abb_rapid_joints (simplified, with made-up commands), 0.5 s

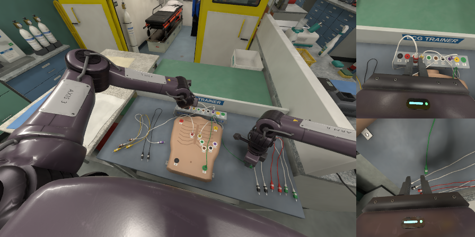R joints 92 49 -119 107 -76 -7 -97, 391 -279 107, -11 -19 -98, 91 -41 -2, 26. L joints 95 24 -117 90 -45 -34 -31, 648 85 192, 69 0 -73, -1 -100 -1, 12. Torso joints 816. Base. Camera 126 16 718, 58 16 -80, 26 -97 0
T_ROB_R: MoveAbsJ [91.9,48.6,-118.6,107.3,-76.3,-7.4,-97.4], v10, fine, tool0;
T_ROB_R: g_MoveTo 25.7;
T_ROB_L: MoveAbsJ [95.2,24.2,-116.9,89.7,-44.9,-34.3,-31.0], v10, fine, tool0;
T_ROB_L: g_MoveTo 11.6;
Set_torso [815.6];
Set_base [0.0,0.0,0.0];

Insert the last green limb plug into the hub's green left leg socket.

T_ROB_R: MoveAbsJ [86.4,28.1,-129.1,83.4,-81.1,-2.8,-96.8], v200, fine, tool0;
T_ROB_L: MoveAbsJ [87.7,18.9,-126.6,79.1,-21.7,-42.7,-38.9], v150, fine, tool0;
T_ROB_L: g_MoveTo 0.0;
Set_torso [813.0];
Set_base [-0.1,0.0,0.0];
